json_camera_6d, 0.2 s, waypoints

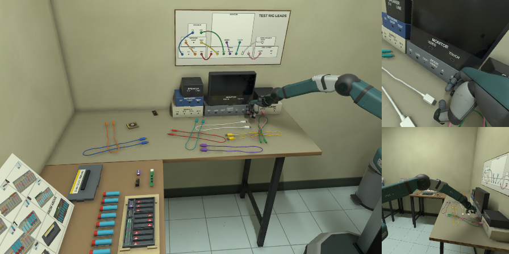R 351 -68 1639, -37 83 41, -27 -52 81, 15, tips 17 25 106, 17 67 108, 7 43 74. Base. Camera 1633, 2 -86 -51
{"arm": {"position": [0.351, -0.068, 1.639], "rotation": [-0.889, -0.190, -0.416, -0.269, -0.518, 0.812], "gripper": 0.015, "thumb": [0.017, 0.025, 0.106], "index": [0.017, 0.067, 0.108], "middle": [0.007, 0.043, 0.074]}, "base": [0.000, 0.000, 0.000]}

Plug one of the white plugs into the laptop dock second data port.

{"arm": {"position": [0.341, -0.061, 1.637], "rotation": [-0.885, -0.188, -0.425, -0.275, -0.524, 0.806], "gripper": 0.013, "thumb": [0.017, 0.026, 0.105], "index": [0.017, 0.067, 0.108], "middle": [0.007, 0.043, 0.073]}, "base": [0.001, 0.000, -0.001]}
